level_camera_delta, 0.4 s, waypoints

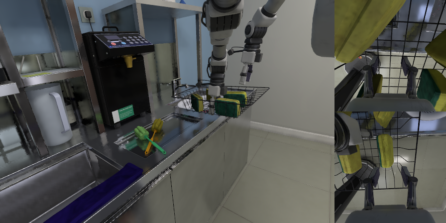R 355 187 827, -10 99 10, 65 -1 76, 56. L 207 321 814, -6 100 6, 65 -1 76, 57. Camera 610, -3 35 94, 100 9 0

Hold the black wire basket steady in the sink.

R571475497499500500500 L454499473500500500491
